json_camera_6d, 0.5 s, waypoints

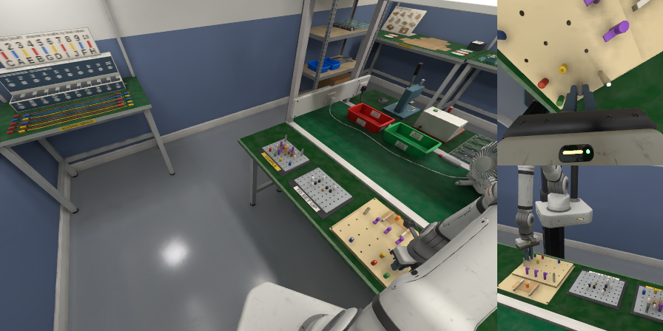R 525 357 714, -1 70 71, 100 -1 1, 11. Base. Camera 1551, 0 -70 -72
{"arm": {"position": [0.525, 0.357, 0.714], "rotation": [-0.014, -0.712, 0.702, 1.000, -0.006, 0.014], "gripper": 0.011}, "base": [0.000, 0.000, 0.000]}

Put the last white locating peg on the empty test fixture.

{"arm": {"position": [0.510, 0.299, 0.715], "rotation": [-0.014, -0.713, 0.701, 1.000, -0.007, 0.013], "gripper": 0.000}, "base": [0.000, 0.000, 0.000]}
